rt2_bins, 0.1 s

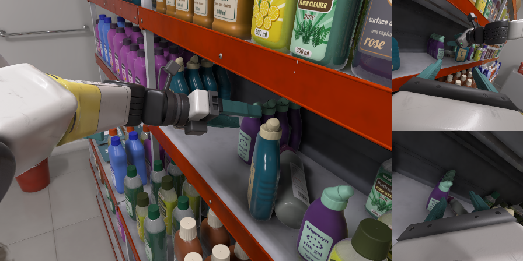R 702 248 155, 95 14 -26, 28 -71 65, 67. L 416 372 102, 84 -54 -3, -54 -84 0, 90. Camera 467 -283 431, 21 85 -48, 97 -23 2

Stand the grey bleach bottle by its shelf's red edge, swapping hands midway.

0 128 128 123 114 132 126 99 128 128 128 128 128 128 46
